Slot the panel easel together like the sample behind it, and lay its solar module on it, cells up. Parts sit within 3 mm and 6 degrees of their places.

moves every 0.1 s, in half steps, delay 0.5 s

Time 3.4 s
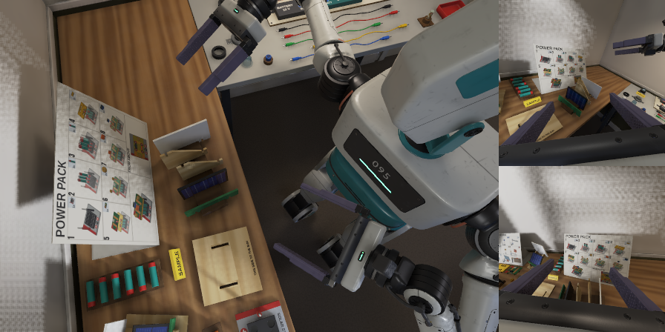C567 R469633358429544445453528583128e545648449 L523656286424536554540461583128e609681204

hold
B495500501
B482500503
B466500505
B455500506
B452500507
B457500507
B468499505
B485499502
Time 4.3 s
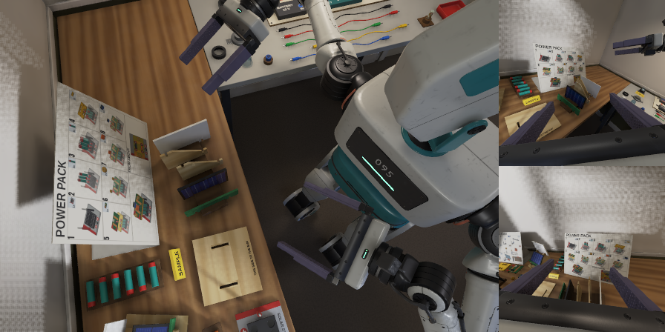C567 R474633361430545444452528583128e550648453 L529656289423536553539460583128e616681209

hold
hold
hold
hold
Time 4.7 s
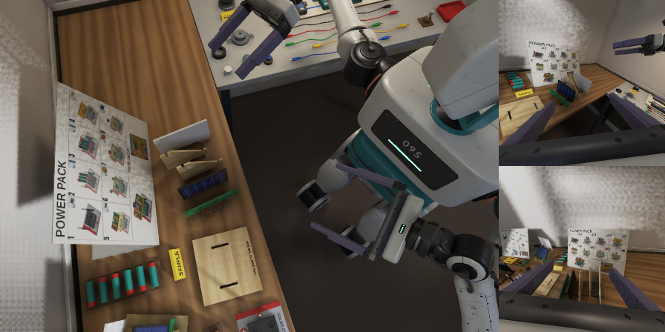C567 R490633370431544443450528582128e563648462 L546656299422536551537461584128e633681220

hold
hold
hold
R490490498493502503480 L502486500499500504500
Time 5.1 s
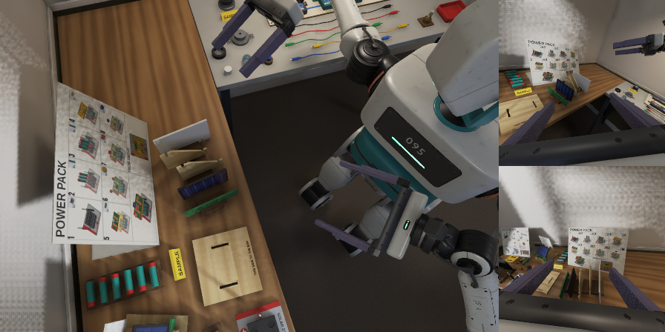C567 R490633370431544443450528582128e563648463 L546656299422536551537461584128e634681220

R476476496487506506461 L502468500501500508500
R458454495474512512500 L502438500501500516500
R441430490462516518460 L504412501502500525500
R434404484449514524500 L510394500501500529500
R437388475440508528460 L514388498503500531500
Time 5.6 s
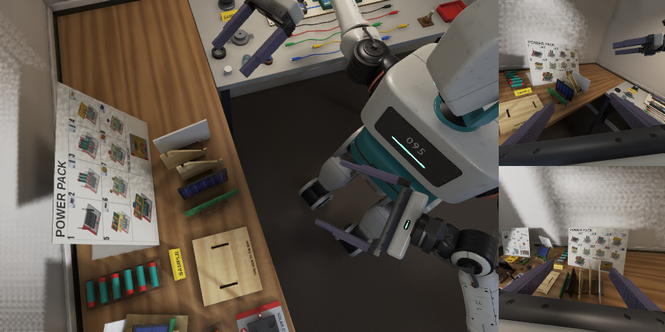C567 R490633370431544443451529582128e563648463 L546656299422536551537461584128e634681220

R458378462438498532460 L520392500503500531500e484478497
R484376451439484536460 L524406500501500529500e486482500
R518388430447468535478 L520432500500500520500
R548410413460456533500 L512458500502500513500
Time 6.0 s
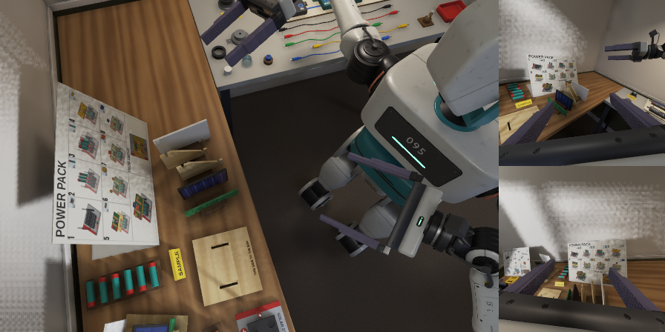C567 R479620368422523442454542578102e560647462 L547641299418524551543466584128e631676219

R572446401475448528500 L506480499
R585478397488446522500 L502496500500502502500
R578506412501452516500 L500500500
R565524428508462510500
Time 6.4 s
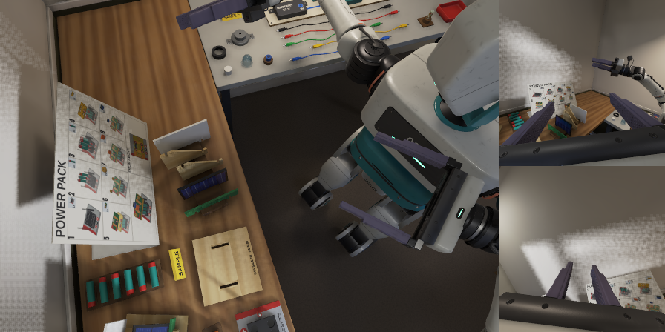C567 R472595359426477437438560551030e548650458 L552619299414506551549475584128e628671218

R556532439511468506500
R543534451511474504500
R531534463514480502500
R528534470514484502500
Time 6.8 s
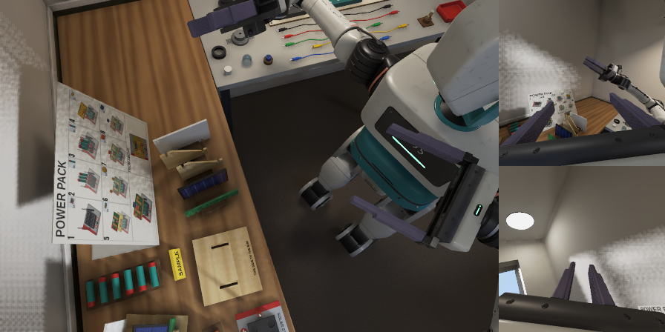C567 R488585337460455420416552513030e537652452 L553615299415502552550477583128e628670218

R525536472514486500500
R525534472512486500500
R531550465518482499500
R538576456529478499500
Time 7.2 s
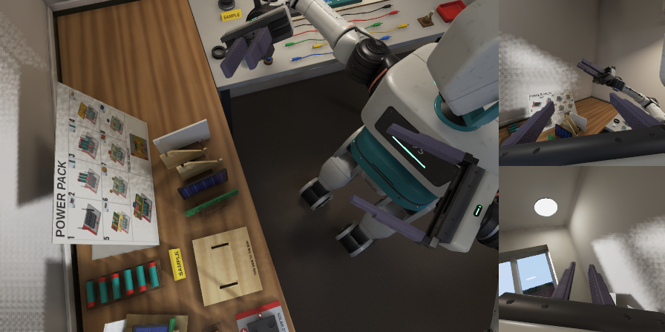C567 R498592325481461410412548498030e534649450 L553615299415502552550477583128e628670218

R537600452539478497500
R530618457545480496500
R520632465550486495500
R510638477554492495500
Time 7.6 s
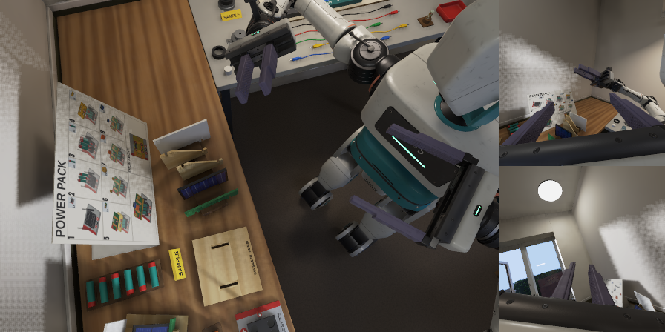C567 R504600319492470405412548492030e531648448 L553615299415502552550477583128e628670218

R496640489556500496500
R482640501558508496500
R467636514557514498500
R452628528557520500500
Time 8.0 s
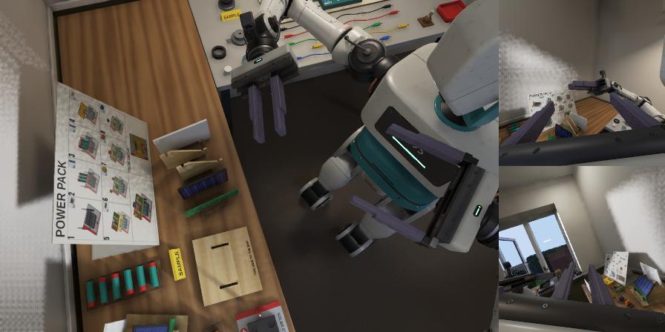C567 R512623309507500400415552494030e524653442 L553615299415502552550477583128e628670218

R440620538555526502500
R426608550554534505500
R414594562551542511500
R404574572546548516500
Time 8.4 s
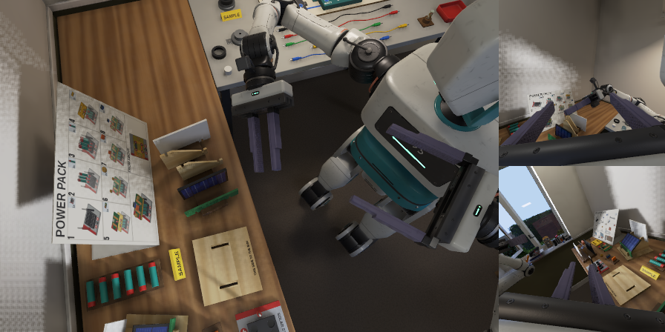C567 R510653307506540408417553517030e519655436 L553615299415502552550477583128e628670218

R401556578541550519500
R408532575535548522500
R422516563525542521500
R446506543516530515500
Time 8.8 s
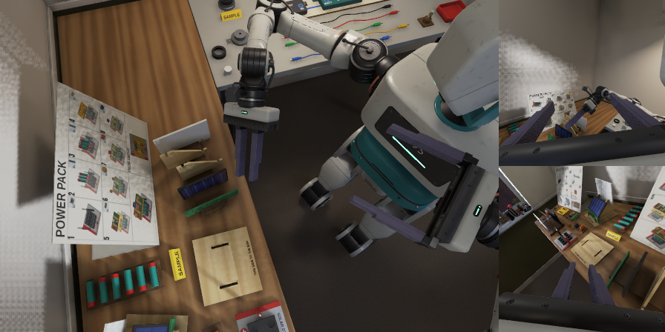C567 R496678317487572432424537554030e515656431 L553615299415502552550477583128e628670218

R469500525510516510500
R488500512505506505500
R497500504502502502500
hold
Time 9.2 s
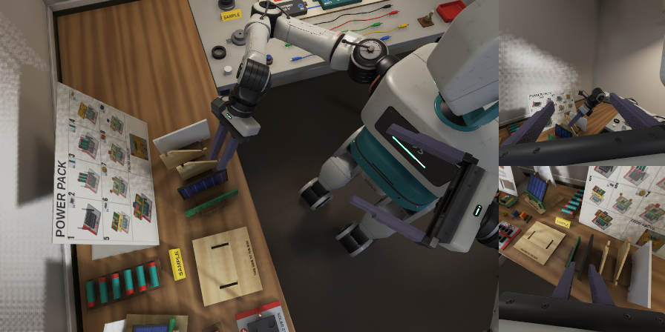C567 R475689333457583465447508584030e512657427 L553615299415502552550477583128e628670218

hold
R498508498
R496520497e502498502
R491538494
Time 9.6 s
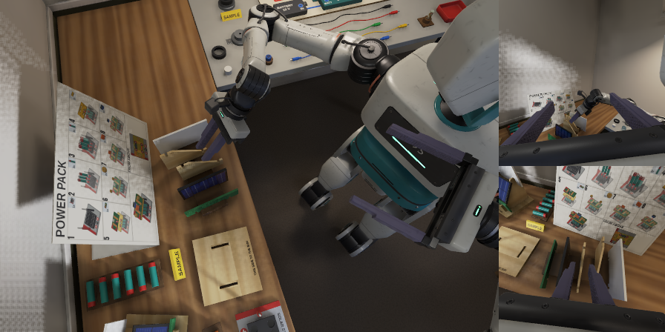C567 R469689338449582475456500590030e512657425 L553615299415502552550477583128e628670218

R487550494
R487562492
R485562493
R487556494
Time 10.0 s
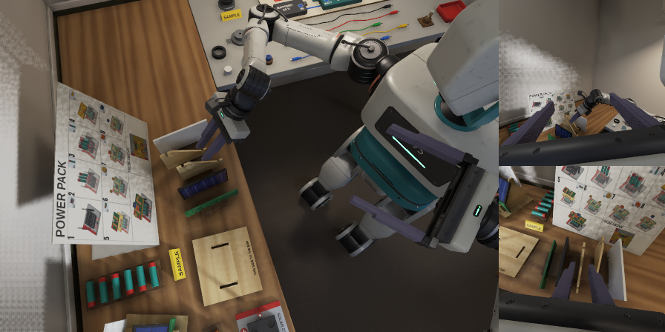C567 R469690337449582475456500590030e512657425 L553615299415502552550477583128e628670218

R489546494
R491534496
R494522499500500500470
R498512498
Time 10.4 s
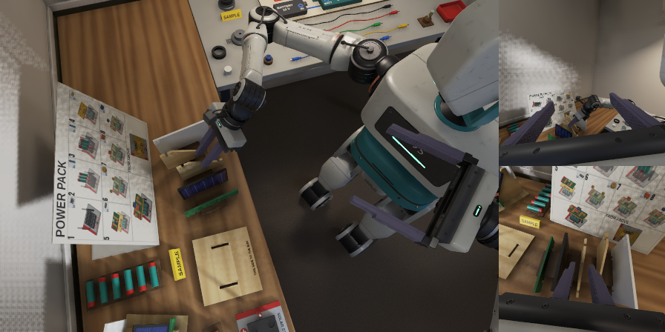C567 R466702336449582475456500590030e512661426 L553615299415502552550477583128e628670218

R500506498
hold
hold
hold
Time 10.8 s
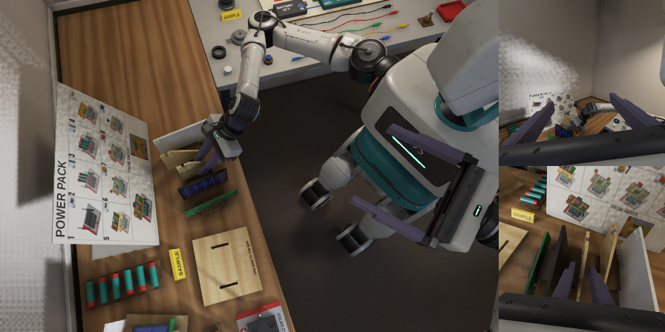C567 R464711335449582475456500590030e512663425 L553615299415502552550477583128e628670218

hold
R500488500
R500474500
R500452500
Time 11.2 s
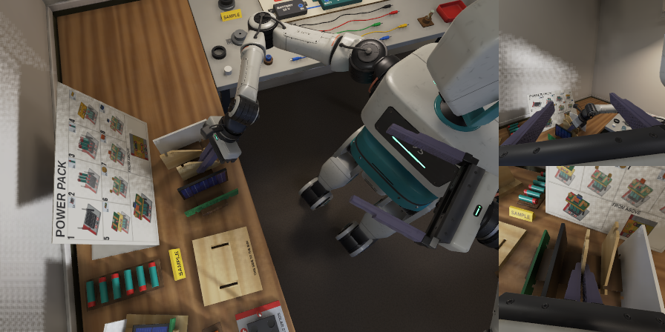C567 R464712335449582475456500590005e512663425 L553615299415502552550477583128e628670218

R503432496
R507412481
R513406462500502500500e471476446
R513422435500508500500e462480414
R513446413500512500500e461484387
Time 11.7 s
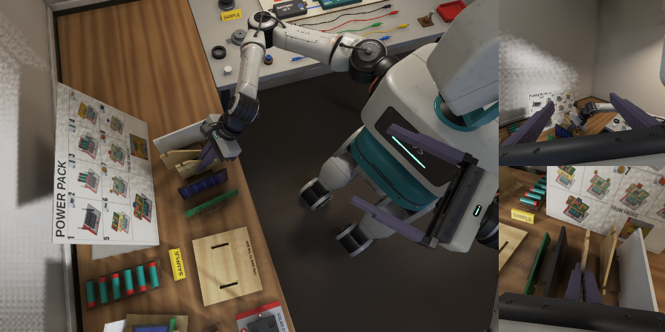C567 R464707335449582475456500590005e512662425 L553615299415502552550477583128e628670218

R516482399500512502500
R519510394500510502500
R521526392500510502500
R525532393500508500500
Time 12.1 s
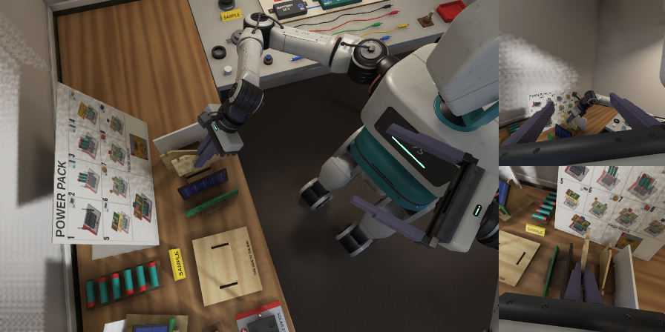C567 R466688327448582476458500591005e506658413 L553615299415502552550477583128e628670218

R529534393498506502500
R531534396498504502500
R531536396498504500500
R531536394500504500500
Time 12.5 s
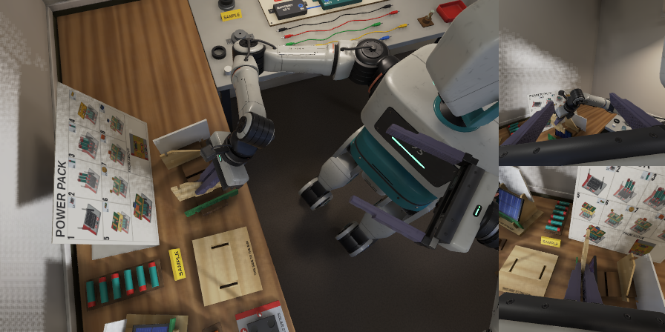C567 R470688304446582481466499594005e501657387 L553615299415502552550477583128e628670218

R533538396
R534538400498502502500
R530536412
R525534425498502500500
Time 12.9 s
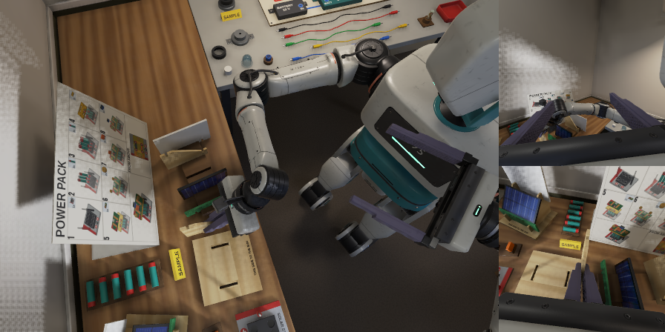C567 R477696281446582484471500596005e505659364 L553615299415502552550477583128e628670218

R517528450
R509520471
R502510488498500500500
hold
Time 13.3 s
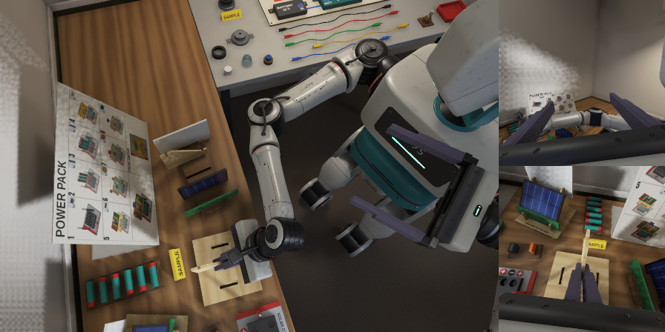C567 R484704259445582485473499596005e515660343 L553615299415502552550477583128e628670218

hold
hold
R498506500
R498510500
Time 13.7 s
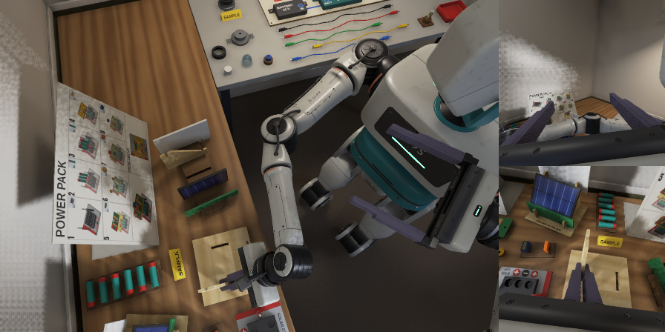C567 R486708252445582485474500597005e521661336 L553615299415502552550477583128e628670218

R498512500
R500510500
R500510500
R500512500
R500512500
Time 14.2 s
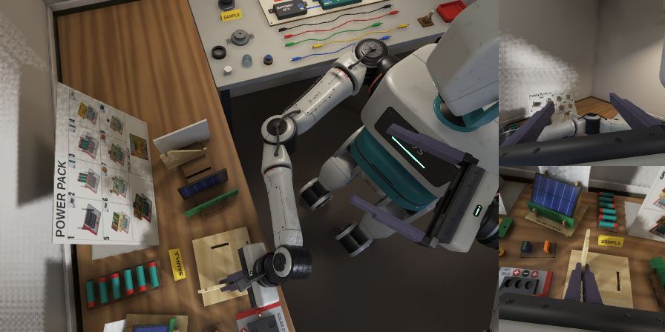C567 R486709252445582485474500597005e521662336 L553615299415502552550477583128e628670218

R500512500
R500512500
R500512500
R500508500
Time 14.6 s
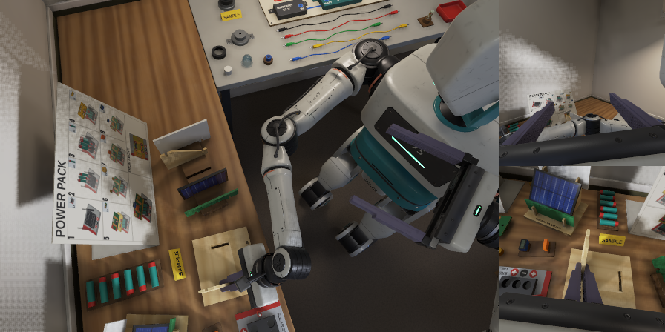C567 R486712251445582485474500597005e521663336 L553615299415502552550477583128e628670218

hold
hold
R500502500500500500525
hold
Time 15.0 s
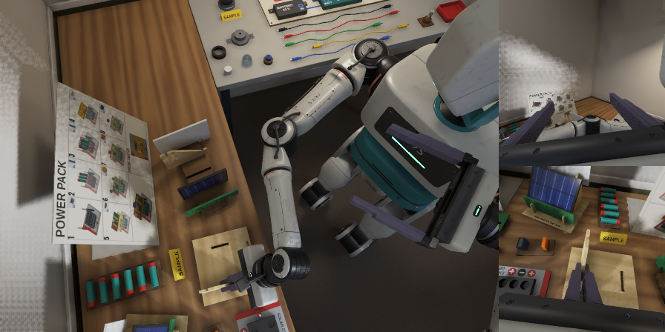C567 R486714251445582485474500597005e521664336 L553615299415502552550477583128e628670218

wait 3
L500500500
hold
hold
R504486501
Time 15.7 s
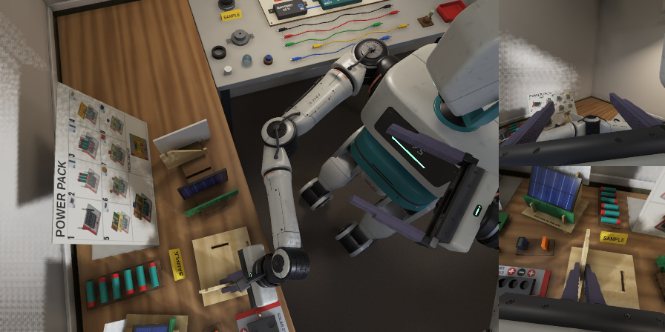C567 R486714251445582485474500597030e521664336 L553615299415502552550477583128e628670218

R509470504
R517444507500498500500
R522424514
R520412536500496502500
R511416563499494504500
R490438592499494504500e442464585
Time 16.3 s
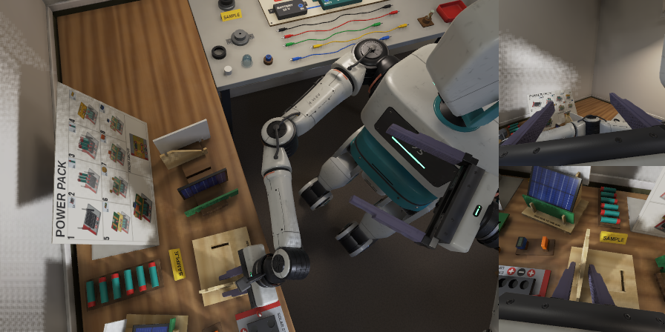C567 R487712251445582485474500597030e521663336 L553615299415502552550477583128e628670218

R473460607499494504500
R461478615502494502500
R457488616502496500500
R453494616500496502500
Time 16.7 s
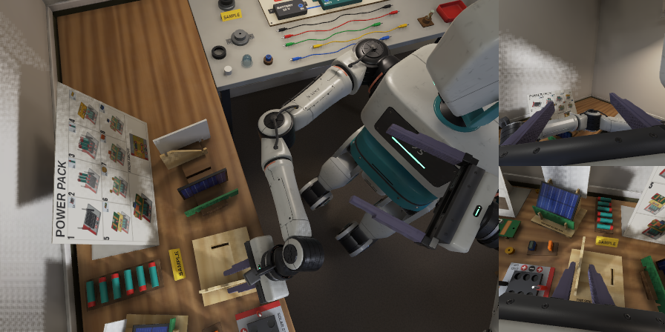C567 R491696257444581483471500596030e515656343 L553615299415502552550477583128e628670218

R452498613500496502500
R452500613500496500500
R452500613502496500500
R452500613502496502500
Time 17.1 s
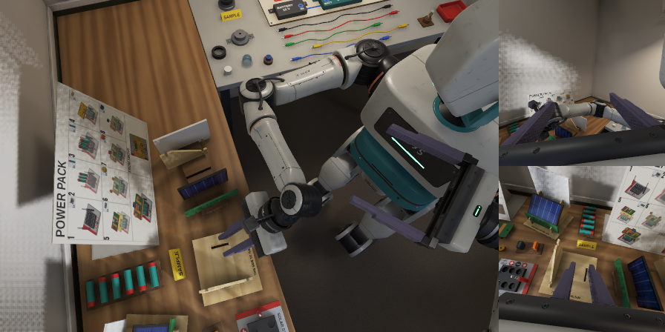C567 R485687280443579479467500594030e504653367 L553615299415502552550477583128e628671218

R452500611500496502500
R452504611500494502500
R454504610499494504500
R460508601499494504500
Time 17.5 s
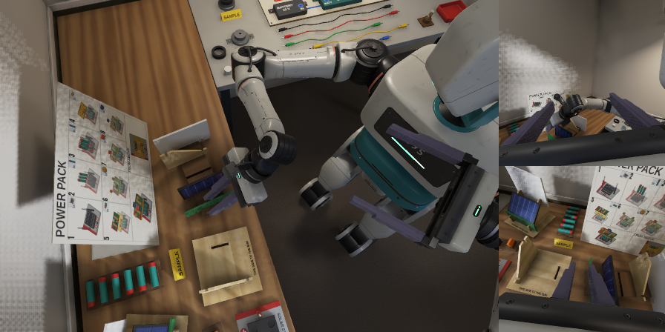C567 R475686305442578477463501593030e502656395 L553615299415502552550477583128e628671218

R466510587500496502500
R475512559500496502500
R484514534
R492510513
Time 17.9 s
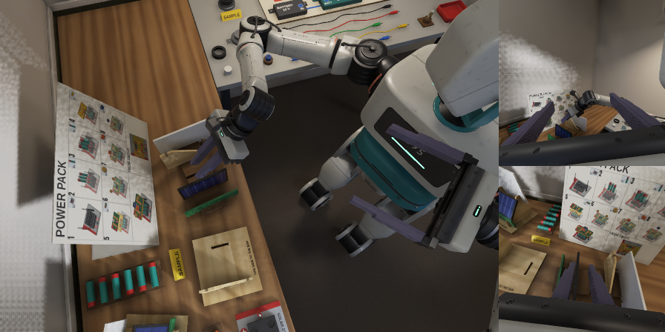C567 R464687330442577474459500591030e510656422 L553615299415502552550477583128e628671218

R497504504
R500500500
hold
R500502500
